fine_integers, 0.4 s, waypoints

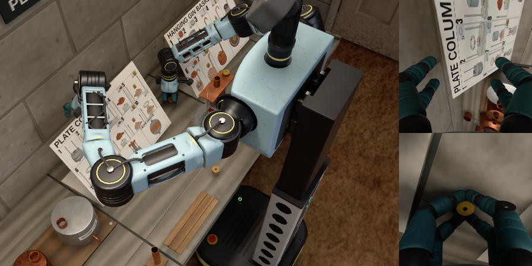R 497 -97 16, 0 0 -100, -48 88 0, 0, tips 18 -6 131, 19 6 131, -19 5 131, -19 -7 131. L 512 305 302, 34 6 -94, -94 2 -34, 79, tips 19 48 131, 19 -47 131, -19 -48 131, -19 48 131. Base. Camera -219 761 1358, 32 -48 -82, -83 -56 0
49725,-9665,1644,-7784,30386,44,0,1842,-638,13078,1857,629,13084,-1857,546,13107,-1857,-717,13104,51248,30478,30207,-19998,20128,-2920,7939,1859,4813,13086,1857,-4746,13121,-1857,-4802,13128,-1857,4755,13109,0,0,0

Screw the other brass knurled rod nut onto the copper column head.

49732,-9641,1714,-7783,30385,46,24,1845,393,12558,1857,-962,12292,-1857,-1052,12260,-1857,834,12308,51254,30476,30222,-19990,20123,-2916,7931,1859,4768,13074,1857,-4777,13119,-1857,-4842,13124,-1857,4784,13107,-22,-4,0
